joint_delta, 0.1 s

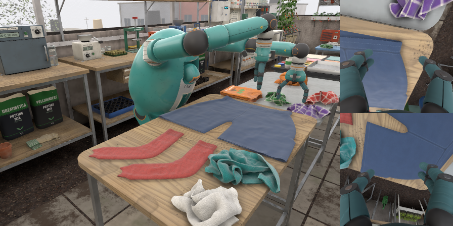R joints 116 55 -70 85 102 -100 -50, 544 -135 1029, 0 1 -100, -28 96 1, 98, tips 0 -58 146, 12 57 146, -12 57 146. L joints 104 36 -65 50 -97 94 35, 650 137 896, 0 1 -100, 100 -1 0, 101, tips 0 59 146, 12 -59 147, -12 -59 147. Torso joints 422. Base. Camera 779 -1171 1317, -51 77 -39, 84 55 -1

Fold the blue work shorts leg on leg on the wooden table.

R473509497458474509403488t500508500i500495500m500495500 L495499499500498495500486t500492500i500507500m500507500 B500500500
